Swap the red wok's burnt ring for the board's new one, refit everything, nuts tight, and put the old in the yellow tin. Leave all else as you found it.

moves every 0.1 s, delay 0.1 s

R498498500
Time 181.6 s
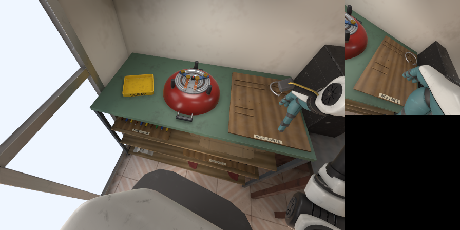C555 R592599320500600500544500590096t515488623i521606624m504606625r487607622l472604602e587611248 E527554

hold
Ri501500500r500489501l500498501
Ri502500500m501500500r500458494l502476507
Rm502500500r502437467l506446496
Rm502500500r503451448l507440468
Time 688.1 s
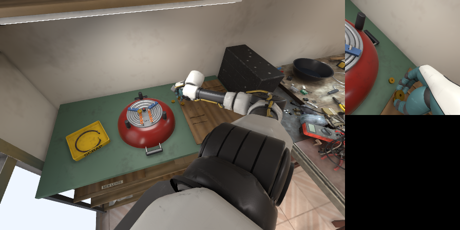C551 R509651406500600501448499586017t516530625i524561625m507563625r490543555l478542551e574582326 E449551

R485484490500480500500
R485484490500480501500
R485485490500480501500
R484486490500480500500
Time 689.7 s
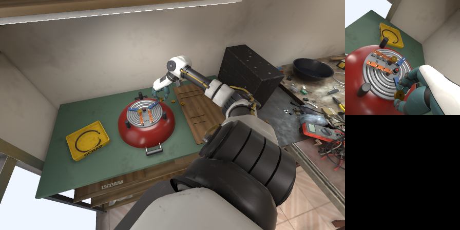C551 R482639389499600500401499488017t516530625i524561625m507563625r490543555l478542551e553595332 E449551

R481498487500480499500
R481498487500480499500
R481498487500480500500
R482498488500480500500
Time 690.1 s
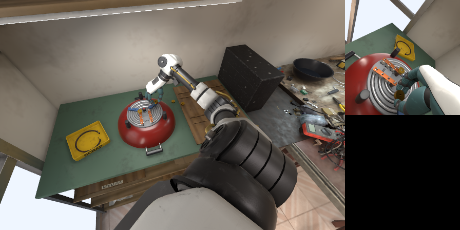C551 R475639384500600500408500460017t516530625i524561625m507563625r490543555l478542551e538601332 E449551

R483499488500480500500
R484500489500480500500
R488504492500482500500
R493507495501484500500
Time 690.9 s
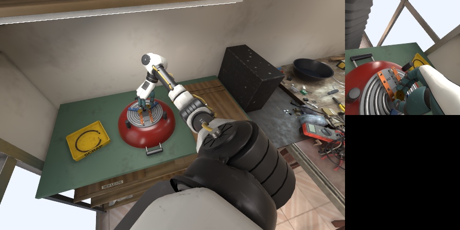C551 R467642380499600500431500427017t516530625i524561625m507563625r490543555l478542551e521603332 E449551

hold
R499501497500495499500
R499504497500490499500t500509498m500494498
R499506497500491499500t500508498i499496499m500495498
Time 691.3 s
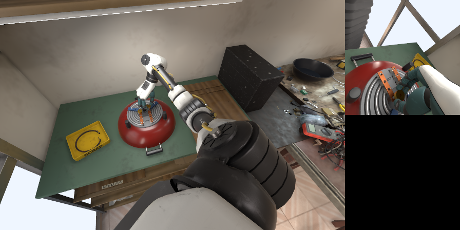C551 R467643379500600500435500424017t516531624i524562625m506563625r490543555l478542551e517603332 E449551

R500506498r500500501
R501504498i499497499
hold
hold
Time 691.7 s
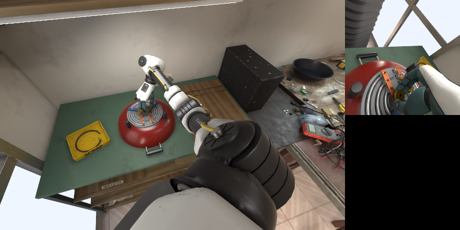C551 R467646379501600500439500421017t516530624i524562625m506563625r490543556l478542551e516603332 E449551

hold
R500501499
R500504499500501500500
R500503498500506500500
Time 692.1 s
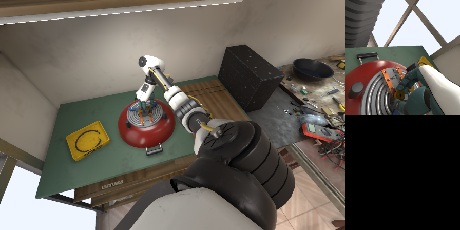C551 R467646379501600500439500421017t516530624i524562625m506563625r490543556l478542551e516603331 E449551

R500500498500514500500
R500499499501530500500t499511497i500496499r500500499
R500499499501545500500t500512497m500495498
R501499498500552501500i499495499m500494498
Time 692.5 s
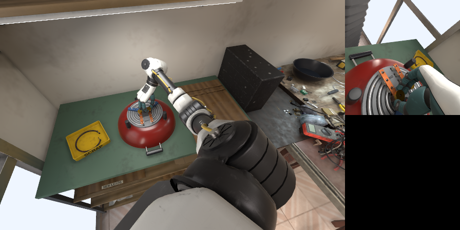C551 R467647379501600500419501442017t515530624i524562625m506563625r490543556l478542551e529607329 E449551

R500499498500553501500
R499499498500551501500t502511497
R499499498500550501500t503511497
R499499498501551500500
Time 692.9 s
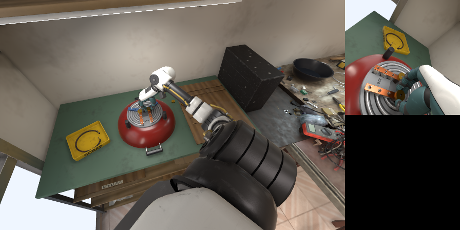C551 R467647379500600499400501510016t513531624i524561625m506563625r490543556l478542551e546610321 E449551

R499499498501553500500
R499499499501554500500
R499499499500555500500
R499499499500557500500
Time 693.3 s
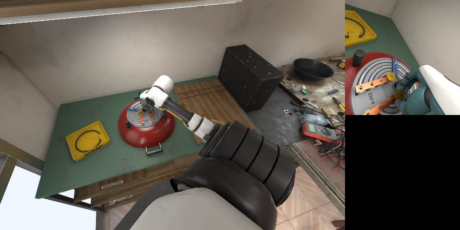C551 R466647379500600499432500574016t514531624i524562626m506563625r490543556l478542551e538622308 E449551

R499499499500557499500
R500499499500557499500
R500499499500557499500t504511497m500493497
R500499499500558498500
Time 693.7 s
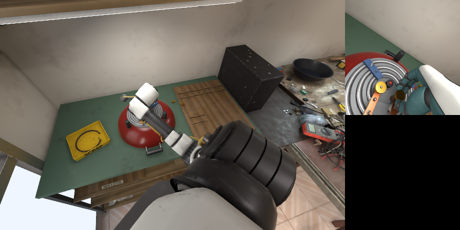C551 R467647380498600499504501600016t514531624i524562626m506563625r490543556l478542551e515627299 E449551

R500499498500557498500
R499499498500554499500
R499499498500545499500
R500498499500532499500
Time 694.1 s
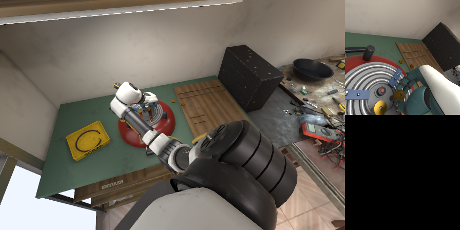C551 R467647380499600500572501569016t515531624i524562626m506562625r490543556l478542551e497621303 E449551

R500498499500516499500
Rt502510497m500495498
Rt502511497
Rt502510497
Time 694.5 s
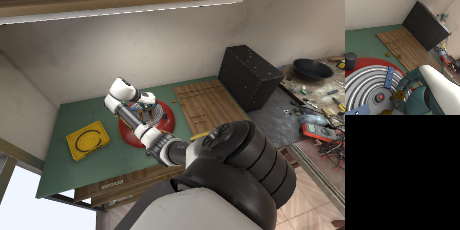C551 R467647380500600500585500553016t515531624i524562626m506562625r490543556l478542551e494619305 E449551

Rt502508498i499496499m500496499
hold
R500499498
Rr500500501l501499501
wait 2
R500498498500496500500t501504499i499498499m500497499
R500496498500490500500t500501500i500499500m500499500r500500499l500501500
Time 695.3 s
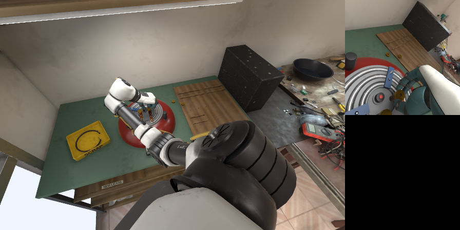C551 R467647379500600500584500555017t515530624i524562626m506563625r490543557l478541551e494619304 E449551

R500495499500472500500t500498500i500502500m500502500
R500495499500455500500t500496500i500504500m500504500
R501495498500446500500t500496500i500504500m500504500
R501496498500443500500i500503500m500503500
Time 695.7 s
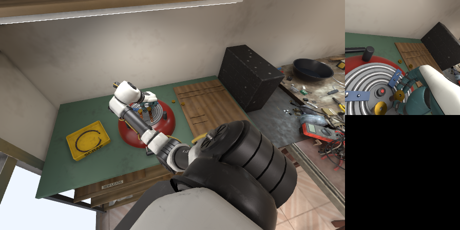C551 R467646379500600500544500590025t516527624i524566626m506567626r490543556l478542551e505625300 E449551

R501496499500443500500t500499500i500503500r500500503l500499501
R500496500500443501500r500499504l501497503
R500497499500443501500i500501500r500498507l501497504
R499498499500444501500r500499504l501499505
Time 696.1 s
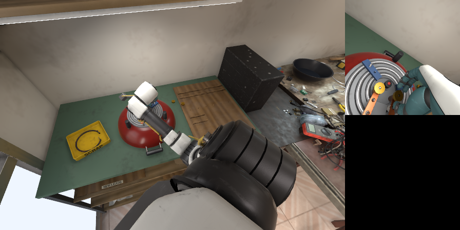C551 R467646380500600500466501594028t516526624i524569626m506568626r490541561l479539554e529626304 E449551

R499498498500444501500r500501503l500500504
R499498499500445501500r500500502l500500503
R500499499499448500500r500500502
R500500500499450500500l500500502
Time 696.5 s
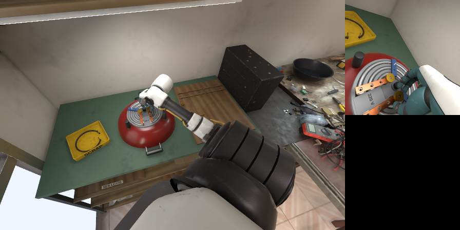C551 R466646379501600500411501545028t516526624i524569626m506568626r490541564l478539558e546614317 E449551

R500499500499450501500r500499501
R500499501499450501500r500499501
R500500501499450500500
R499500500500449500500
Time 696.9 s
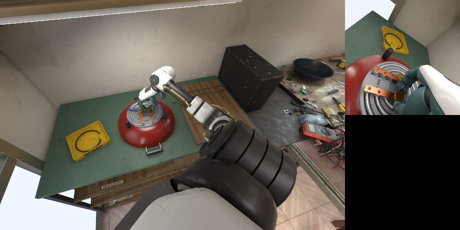C551 R467646379501600500403501477028t516526624i524569626m506568626r490540566l478539560e538608326 E449551

R499500499500449500500
R500500498500455500500
R500499498499466500500
R500498498500481500500
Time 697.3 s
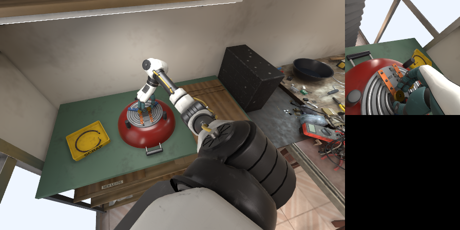C551 R467647379500600500434500425028t516526624i524569626m506568626r490540566l478539560e518604331 E449551

R501498498500493500500
hold
hold
Rt499502500i499496500m500497500
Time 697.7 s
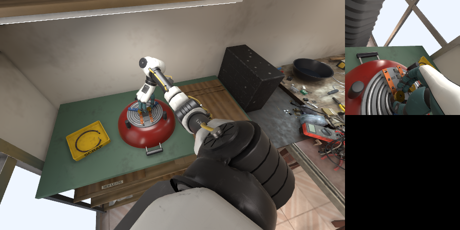C551 R467647379500600499439499421028t516525624i524569626m506568626r490540566l478539560e516603331 E449551

Rt499505500i499493500m500494500
R500498499500501499500i500493500
Rt500499500i500494500m500495500
R500498498501502500500t500504499i500498499m500499499l501500499
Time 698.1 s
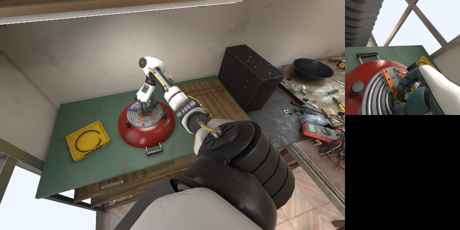C551 R467647379501600499438500421020t515527625i524562626m506563626r490540566l478539560e516603331 E449551

R500498498501504500500t501510497i499496498m500497498r500500498l501500497
R501498498500508500500t501516495i499495497m500496497r500500497
R500498499500515500500t502514496m500495498r500500497l501500497
R500498499500530500500t502514496i499494498m500494497r500500497
